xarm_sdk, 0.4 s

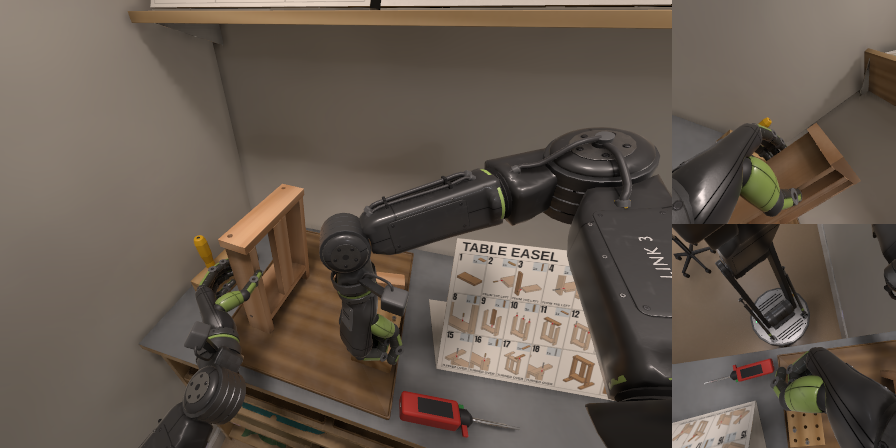R 317 -171 193, -1 -74 -68, -36 63 -68, 0, tips 35 65 102, 20 42 63, 5 40 64, -10 38 59, -22 37 54. L 516 82 226, 80 -59 1, -59 -80 -1, 53, tips 15 -12 124, 21 -80 125, 4 -81 125, -12 -81 122, -27 -76 109. Base. Head -13 38. Camera 106 -19 636, 77 -17 -61, -22 -98 0
right.set_servo_cartesian([317.2, -171.2, 193.2, -134.6, -15.8, -165.5])
right.set_gripper_position(0)
right.move_thumb(34.9, 65.2, 102.0)
right.move_index(20.4, 41.5, 63.3)
right.move_middle(5.3, 40.1, 63.8)
right.move_ring(-10.2, 37.6, 58.7)
right.move_little(-22.0, 37.4, 54.5)
left.set_servo_cartesian([516.1, 82.3, 225.8, -50.7, -89.1, -165.7])
left.set_gripper_position(472)
left.move_thumb(14.7, -12.3, 124.3)
left.move_index(21.2, -80.2, 125.5)
left.move_middle(4.0, -80.8, 125.3)
left.move_ring(-12.0, -81.0, 121.9)
left.move_little(-27.3, -75.6, 109.1)
base.move(0.0, 0.0, 0.0)
head.move(-12.7, 37.7)

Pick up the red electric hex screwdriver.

right.set_servo_cartesian([295.5, -199.6, 160.7, -143.0, -28.0, -152.2])
right.move_thumb(35.2, 65.8, 102.5)
right.move_index(20.5, 41.5, 63.2)
right.move_middle(5.3, 40.0, 63.7)
right.move_ring(-9.8, 37.8, 58.9)
right.move_little(-21.3, 36.8, 55.1)
left.set_servo_cartesian([516.8, 82.2, 224.5, -55.5, -89.2, -161.0])
left.set_gripper_position(342)
left.move_thumb(17.1, -65.3, 104.3)
left.move_index(20.3, -50.2, 117.7)
left.move_middle(4.4, -63.4, 121.2)
left.move_ring(-11.9, -73.1, 121.0)
left.move_little(-27.3, -75.9, 109.1)
base.move(-0.2, 0.0, 0.0)
